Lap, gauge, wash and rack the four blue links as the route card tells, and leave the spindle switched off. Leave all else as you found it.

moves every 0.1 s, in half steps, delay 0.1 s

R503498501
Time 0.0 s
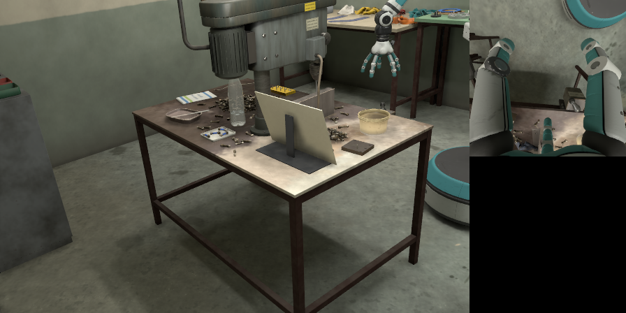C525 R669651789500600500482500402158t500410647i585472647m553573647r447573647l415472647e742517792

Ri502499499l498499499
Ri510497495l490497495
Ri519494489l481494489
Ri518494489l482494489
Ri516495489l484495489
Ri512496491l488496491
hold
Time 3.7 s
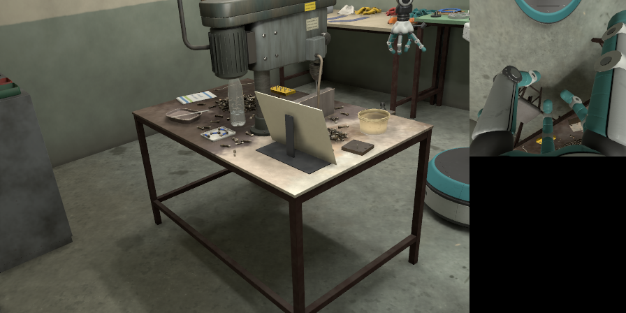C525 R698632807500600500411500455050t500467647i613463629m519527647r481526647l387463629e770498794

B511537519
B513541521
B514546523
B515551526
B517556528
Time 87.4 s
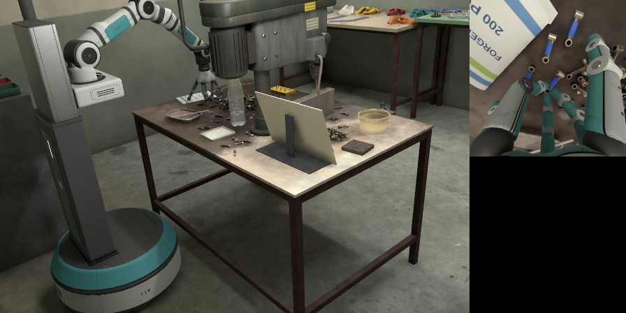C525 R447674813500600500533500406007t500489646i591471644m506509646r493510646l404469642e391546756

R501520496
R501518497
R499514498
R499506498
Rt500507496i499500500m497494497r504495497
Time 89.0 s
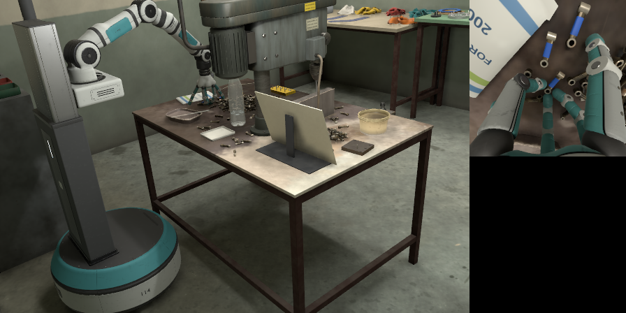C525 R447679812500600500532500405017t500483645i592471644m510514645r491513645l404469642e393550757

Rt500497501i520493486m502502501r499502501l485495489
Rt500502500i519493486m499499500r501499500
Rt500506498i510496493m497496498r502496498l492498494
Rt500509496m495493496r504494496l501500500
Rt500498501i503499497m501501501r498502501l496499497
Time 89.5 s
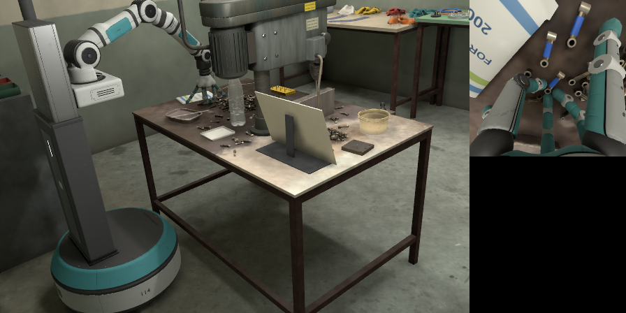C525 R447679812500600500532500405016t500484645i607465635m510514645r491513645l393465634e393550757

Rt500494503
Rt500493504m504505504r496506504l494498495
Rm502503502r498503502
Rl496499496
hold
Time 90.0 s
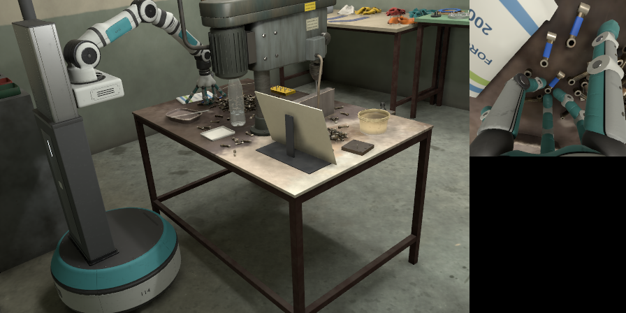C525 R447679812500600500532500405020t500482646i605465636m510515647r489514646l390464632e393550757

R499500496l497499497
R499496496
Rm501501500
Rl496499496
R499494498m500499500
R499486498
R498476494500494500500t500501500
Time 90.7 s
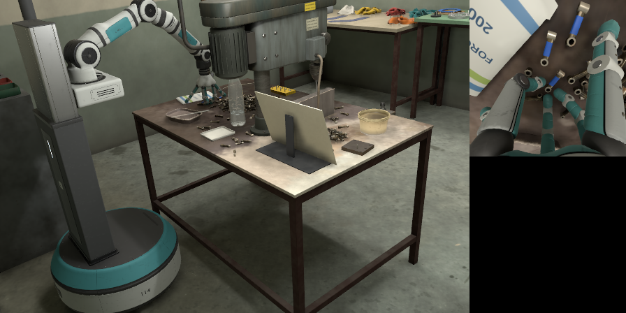C525 R447678812500600500532500405022t500480647i606465636m511515647r489515647l389464631e393549756

R497468484500478500500
R492468471500458500500t500499499m501502500r499502500
R488474458500436500500
R485482448500418500500
R482486441501408502500t500499500
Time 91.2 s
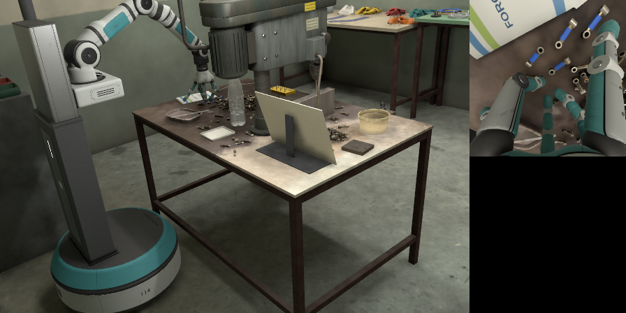C525 R445671805500600500566499425024t500480646i606465636m512516647r488517647l389464631e391541753

R482488441501406502500
R482488441500406500500
R483488438500404500500
R482486441500404500500
R482488441498404501500
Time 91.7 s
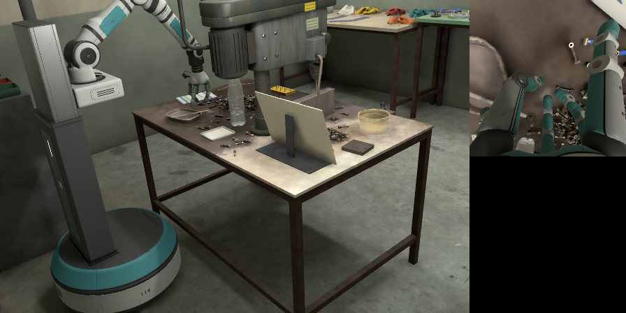C525 R440668789500600501600500506025t500479646i606465636m512517647r488517647l389464631e389530745

R482488441498404501500
R482488441500404500500
R483488438500404500500
R481488439500404500500
R482488441500406500500
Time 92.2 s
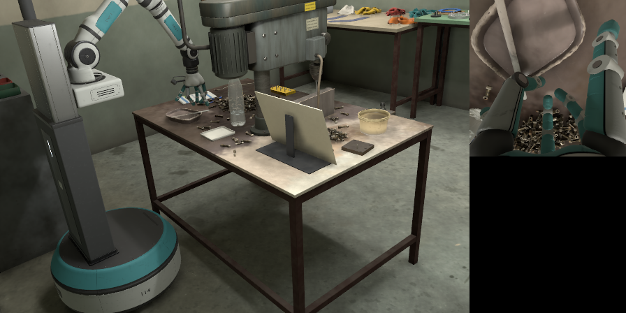C525 R435665773500600500556500583025t500479646i606465636m512517647r488517647l389464631e387521737

R483488443498408501500
R483488444498410501500
R486490452500422500500
R490494465500444500500
R493496479500466500500
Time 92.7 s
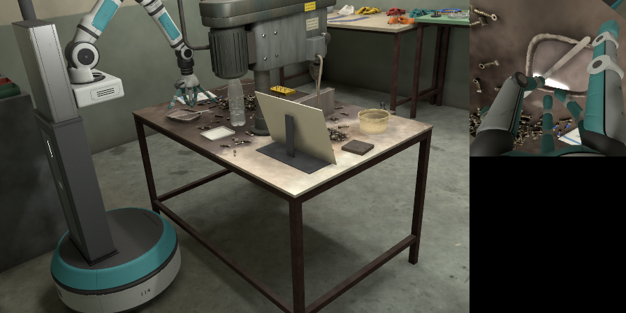C525 R431662759500600500479500598025t500479646i606465636m512517647r488517647l389464631e384515729

hold
hold
hold
R499508498
R499520498
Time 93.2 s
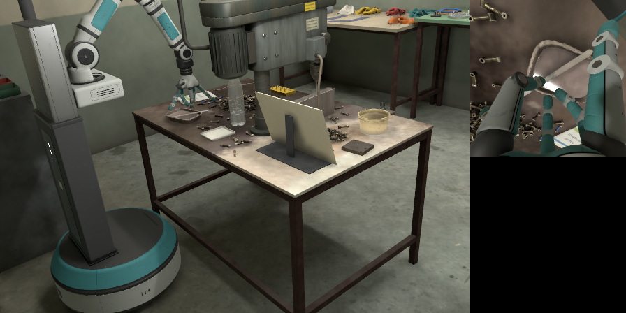C525 R430663757500600500469500595025t500479646i606465636m512517647r488517647l389464631e384514728

R500532500
R500538500
R499536498
R499528498499500498500
R499514498
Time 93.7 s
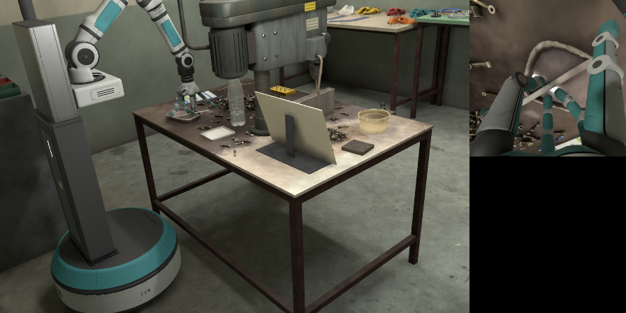C525 R430672757500600500470500595025t500479646i606465636m512517647r488517647l389464631e389519731

R499504498
R499500498
Rt500502500i507498493m499498500r501498500l498499498
Rt500505500m497495500r503495500
hold
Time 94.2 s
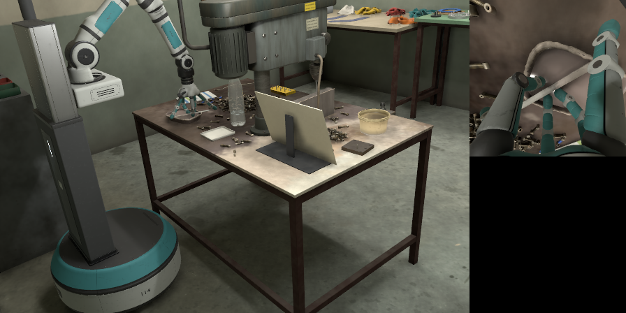C525 R430673757500600500470500595024t500480647i607465635m512516647r488516647l389464631e390521732

Rt500505500m496495499r504495499
Rt500505500m496495499r504495499
Rt500505500r503495500
Rt500501499m499499499r500499499
Rt500504498i503499497m498497498r501497498l501500500
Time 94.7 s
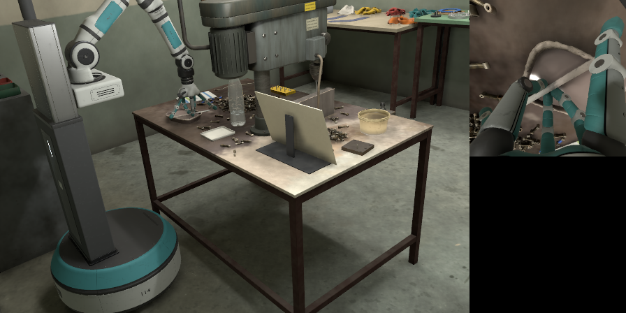C525 R430673757500600500470500595011t500486648i608465633m508511647r492511648l389464631e390520732

Rt500504497i501500499l502501502
Rt500505497i500501500r502497498l503501502
Rt500505498l501500501
Ri501500499m498496498l501500501
Rl503501503
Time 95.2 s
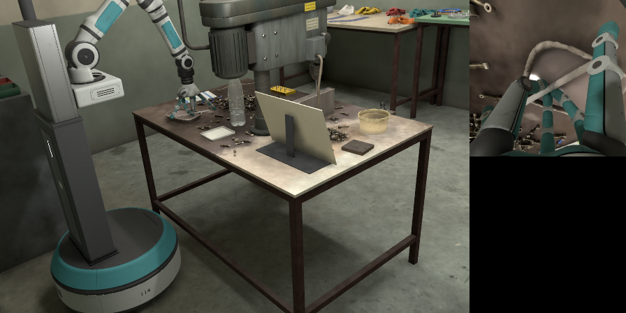C525 R430673757500600500470500595011t500486647i605466636m508511647r492511647l392465634e390521732

Ri502499498l502501501
R499494498
R499486498m499496499l501500500
R500476500499500498500l504501502
R501470502496502495500
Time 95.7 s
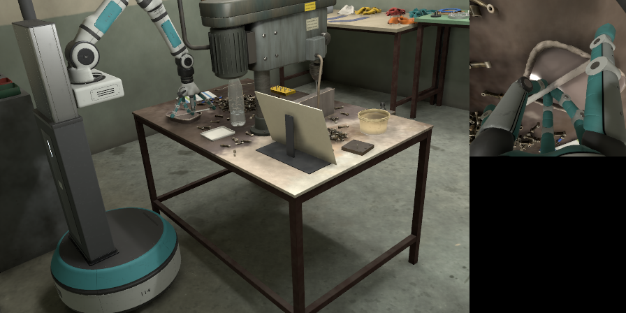C525 R430671757501600500470501595011t500486647i603467638m508511647r492511647l395466635e389520731

R502470506490504489500
R506476511485504480500
R510480516483504474500
R508482518482506472500
R508484518480506471500
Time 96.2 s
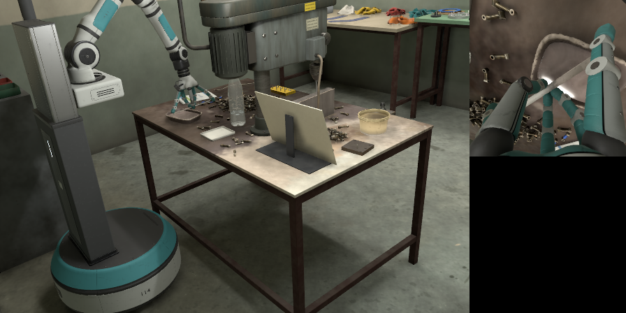C525 R432665760517598487474517595011t500486647i603467638m508511647r493511646l399467638e382516734

R511484520478506465500
R513486521480506465500
R513490519481506468500
R509500514485504475500
R504512507492502484500
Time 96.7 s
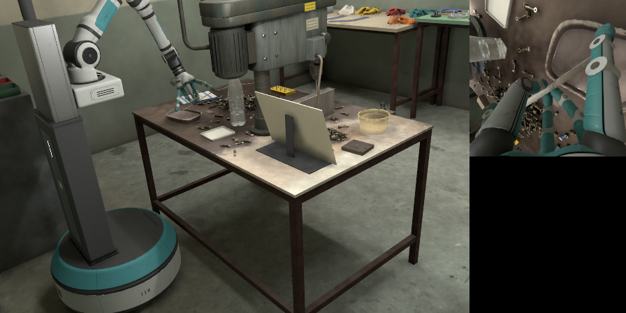C525 R436661766543585468488540591011t500486647i603467638m508511647r493511646l399467638e377519745

R503522501497502492500
R502528499m498496497r500497499
R504526499
R506518498
R509508501
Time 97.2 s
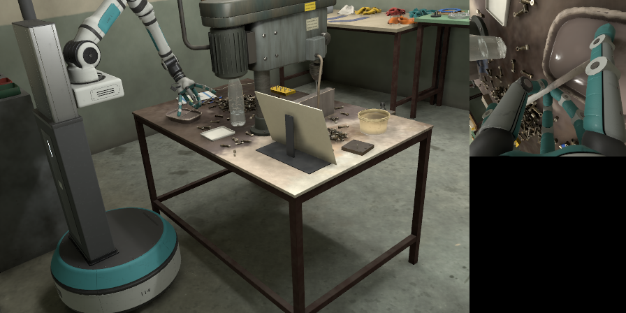C525 R437668766547581466491543590011t500486647i603467638m508510647r492511647l399467638e378526751

R513504502
R515498501
R513490502
R509480501
R506468500
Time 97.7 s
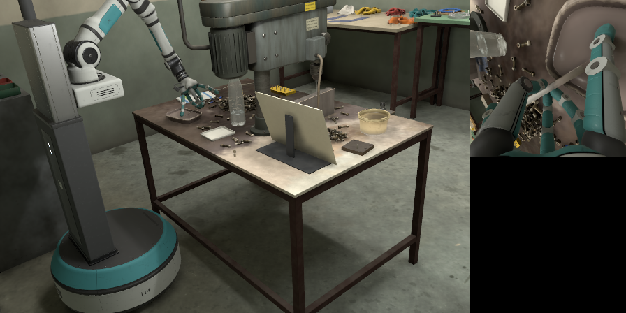C525 R441668768547582466491543590011t500486647i603467638m507510647r492511647l399467638e380527751

R504460499
R501458497
R499462498
R499472498
R499486498
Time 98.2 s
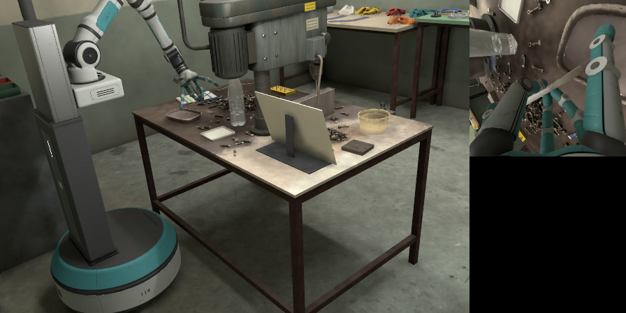C525 R442658768547582466491543590011t500486647i603467638m507510647r492511647l399467638e377521747

R499494498
hold
Rt500506497m499497499
hold
hold
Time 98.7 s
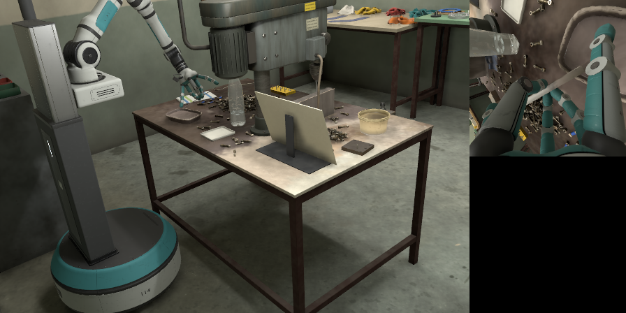C525 R442657768547582466491543590011t500486647i603467638m508511647r492511647l399467638e376520746

hold
hold
hold
hold
R489488493508506504500
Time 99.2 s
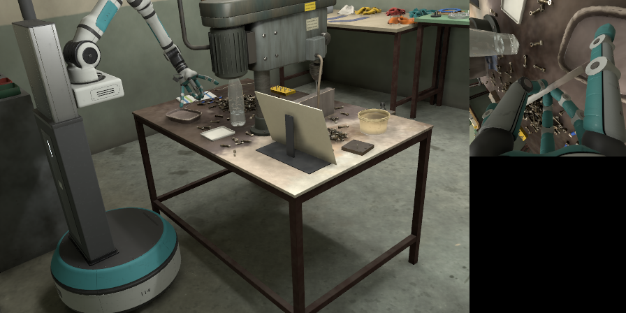C525 R442657768547582466491543590011t500486647i603467638m508511647r492511647l399467638e376520747

R475478488518514511500
R459464480532524521500
R447454476539534529500
R447450476540538531500
R448452478536536532500
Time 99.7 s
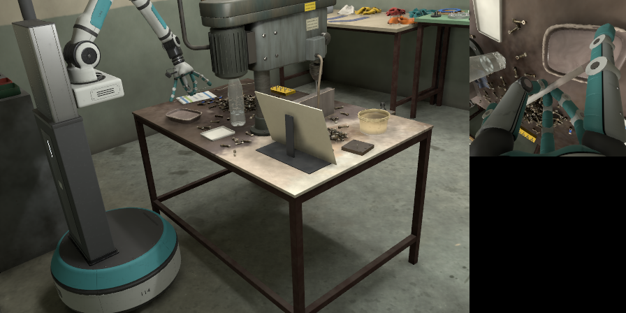C525 R431649764526595480506519598011t500486647i603467638m508511647r492511647l399467638e372510735

R451456481532534531500
R461466484524528528500
R473476488518520521500
R487488494t500505497m499495498r502498499
hold
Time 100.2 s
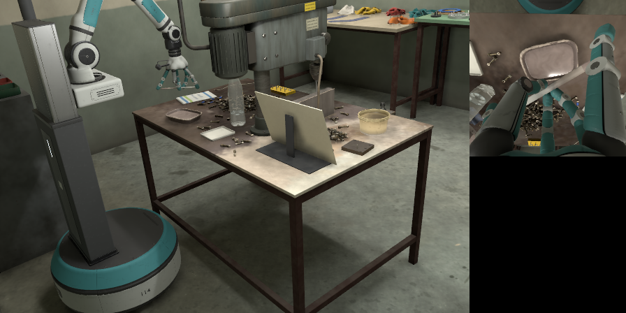C525 R420640761501600500529500596011t500486647i603467638m508511647r492511647l399467638e366501721

R497498499501500502500
hold
hold
B500500499
B498499494
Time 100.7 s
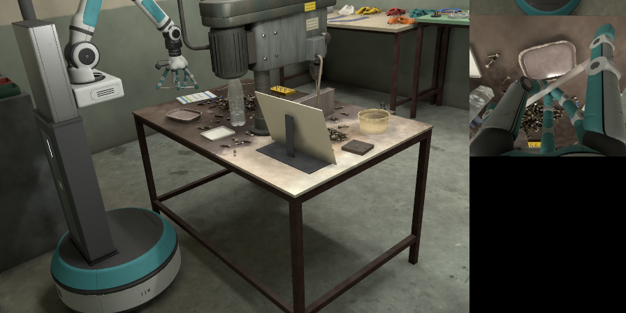C525 R420640761500600500529500596011t500486647i603467638m508511647r493512647l399467638e366501720

Rm498496498r500496499 B495497484
B491495473
B487494463
B484493454
B482492445
